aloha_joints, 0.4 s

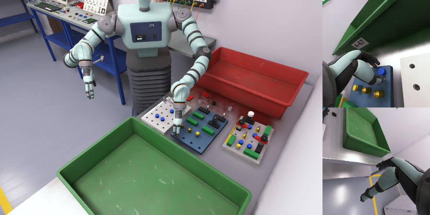R joints 37 55 -7 121 85 -117 77, 509 -292 192, 0 1 -100, 100 0 0, 81, tips 13 -10 103, 18 89 104, 3 90 105. L joints 74 31 -63 59 63 -61 58, 687 110 40, 0 0 -100, -99 15 0, 34, tips 12 -16 104, 20 -63 106, 6 -63 105. Torso joints 202. Base. Camera 1327 1 783, -74 4 -67, 8 100 -3
[1.285, 0.541, -1.098, 1.036, 1.101, -1.059, 1.020, 0.42, 0.012, -0.016, 0.104, 0.020, -0.063, 0.106, 0.006, -0.063, 0.105, 0.643, 0.953, -0.118, 2.113, 1.480, -2.034, 1.343, 1.00, 0.013, -0.010, 0.103, 0.018, 0.089, 0.104, 0.003, 0.090, 0.105, 0.202, 0.000, 0.000, 0.000]

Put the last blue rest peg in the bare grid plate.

[1.274, 0.528, -1.102, 1.015, 1.083, -1.035, 1.011, 0.30, 0.012, -0.021, 0.104, 0.020, -0.057, 0.106, 0.006, -0.058, 0.105, 0.643, 0.953, -0.118, 2.113, 1.480, -2.034, 1.343, 1.00, 0.013, -0.010, 0.103, 0.018, 0.089, 0.104, 0.003, 0.090, 0.105, 0.202, 0.000, 0.000, 0.000]
